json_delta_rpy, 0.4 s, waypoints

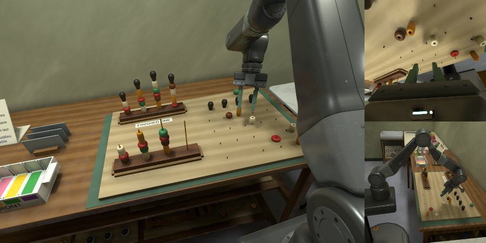R 544 -110 109, -41 29 -86, -56 -83 -1, 36. Base. Camera 16 243 533, 77 -16 -61, -27 -96 -9

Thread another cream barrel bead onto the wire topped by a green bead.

{"arm": {"position": {"x": 3.6, "y": -38.9, "z": -35.4}, "rotation": {"roll": -0.6, "pitch": -0.2, "yaw": -3.4}}}
